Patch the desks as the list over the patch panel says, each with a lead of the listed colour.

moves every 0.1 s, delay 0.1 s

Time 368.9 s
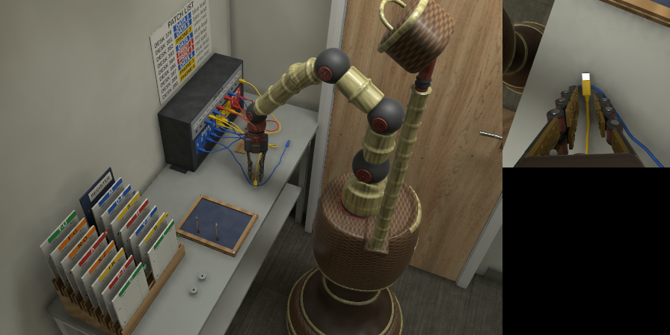C545 R503866604500598479400500503024e563720582

R500504498
R500501499
hold
hold
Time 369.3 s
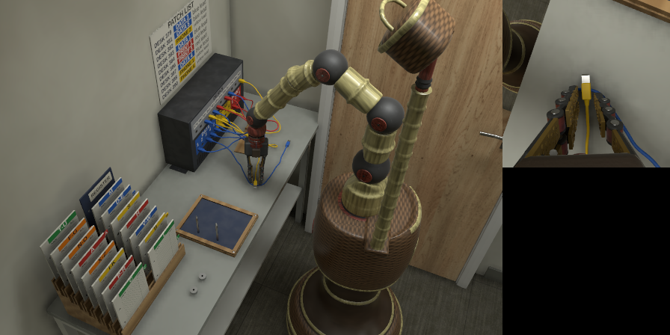C545 R503869603499598479400500502024e561721582

hold
R501498500500500500476
hold
hold
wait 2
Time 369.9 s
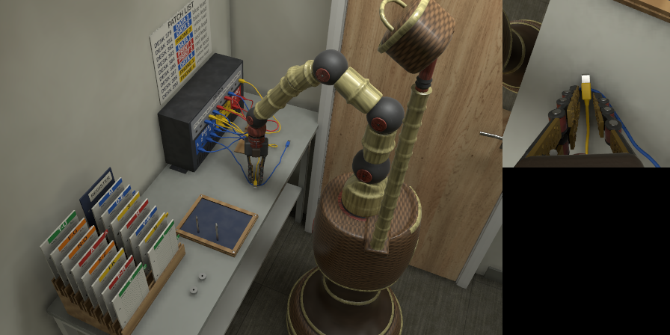C545 R503869603499598479400500502018e561721582

hold
hold
hold
hold
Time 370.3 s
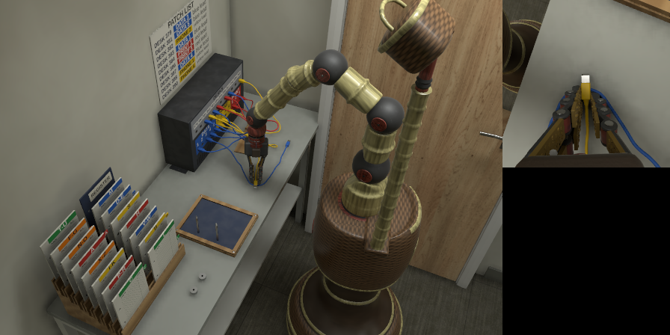C545 R503869603499598479400500502013e561721582

hold
hold
hold
R501492499
